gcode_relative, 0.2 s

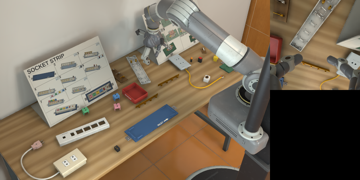R 674 48 113, 0 0 -100, 33 -94 0, 60, tips 0 -43 167, 30 125 157, 0 40 169, -30 125 157. Base. Camera -527 1008 1318, 60 -42 -68, -58 -82 0

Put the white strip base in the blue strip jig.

G91 G1 X12.3 Y14.0 Z-10.9 A0.1 B0.3 C-12.0 S60.0
